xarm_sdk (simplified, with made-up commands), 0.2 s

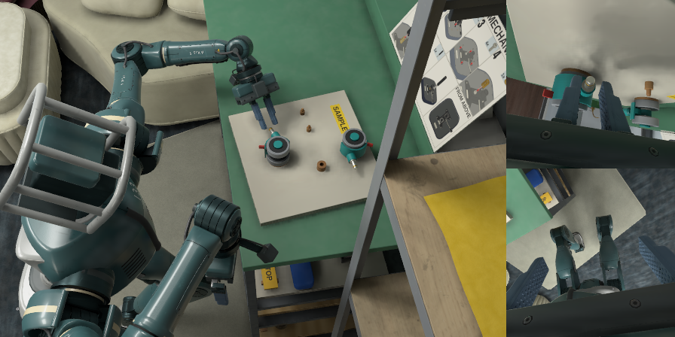R 338 -100 290, 0 0 -100, 0 -100 0, 110. L 364 420 63, 41 -59 -70, 82 57 0, 22. Base. Camera 470 -532 1337, -9 53 -84, 99 11 -3
right.set_servo_cartesian([338.2, -99.7, 289.5, -179.8, 0.0, 0.0])
right.set_gripper_position(850)
left.set_servo_cartesian([364.0, 420.1, 63.4, -179.7, 45.9, 125.1])
left.set_gripper_position(172)
base.move(0.0, 0.0, 0.0)

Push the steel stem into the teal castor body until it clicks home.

right.set_servo_cartesian([337.9, -99.6, 289.7, -179.8, 0.0, 0.0])
left.set_servo_cartesian([357.3, 426.7, 83.5, -180.1, 40.2, 115.1])
base.move(-0.1, 0.0, 0.0)
